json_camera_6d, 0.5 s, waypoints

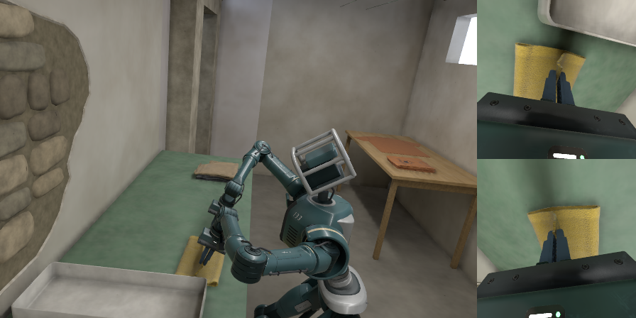R -113 305 1534, -44 85 30, 90 44 8, 3. L -130 381 1302, -43 85 29, -90 -43 -9, 5. Base. Camera 866, 10 -95 -31
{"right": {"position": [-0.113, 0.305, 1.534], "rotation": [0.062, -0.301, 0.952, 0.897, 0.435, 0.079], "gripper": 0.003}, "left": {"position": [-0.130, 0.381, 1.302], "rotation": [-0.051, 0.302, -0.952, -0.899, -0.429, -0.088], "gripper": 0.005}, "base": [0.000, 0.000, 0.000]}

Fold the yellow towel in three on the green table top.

{"right": {"position": [-0.091, 0.333, 1.542], "rotation": [0.061, -0.305, 0.951, 0.823, 0.555, 0.125], "gripper": 0.001}, "left": {"position": [-0.108, 0.408, 1.310], "rotation": [-0.056, 0.302, -0.952, -0.824, -0.552, -0.127], "gripper": 0.002}, "base": [0.000, 0.000, 0.000]}
